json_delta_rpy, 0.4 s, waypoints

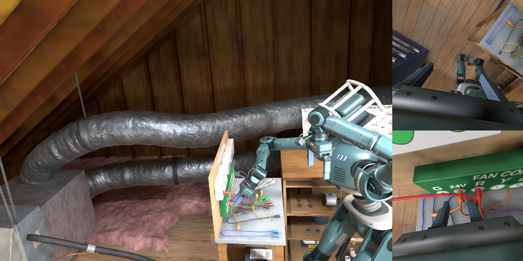R 568 -174 102, 62 -14 -78, -22 -97 -1, 38. L 331 250 448, 0 0 -100, 0 -100 0, 110. Base. Camera 886 1316 1038, -10 -94 -32, -98 14 -11

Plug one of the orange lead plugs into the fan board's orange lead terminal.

{"right": {"position": {"x": -17.4, "y": 43.1, "z": 5.0}, "rotation": {"roll": 0.7, "pitch": 3.5, "yaw": 16.3}}, "left": {"position": {"x": 0.0, "y": 0.1, "z": 0.0}}, "base": {"forward": -0.1, "left": 0.1, "turn_left": 0.0}}
